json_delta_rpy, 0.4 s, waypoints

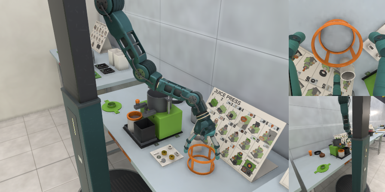R 266 -449 108, 0 0 -100, -9 100 0, 143, tips 0 -80 153, 69 40 152, -69 40 152. Base. Camera -458 -1039 860, 50 73 -46, 82 -58 -2

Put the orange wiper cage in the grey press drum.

{"arm": {"position": {"x": -0.7, "y": 0.1, "z": -23.4}, "rotation": {"roll": 0.1, "pitch": -0.4, "yaw": 0.3}, "thumb": {"thumb_x": 0.0, "thumb_y": 0.1, "thumb_z": 0.0}, "index": {"index_x": -0.2, "index_y": 0.1, "index_z": 0.1}, "middle": {"middle_x": 0.2, "middle_y": 0.1, "middle_z": 0.1}}, "base": {"forward": 0.2, "left": 0.0, "turn_left": 0.0}}
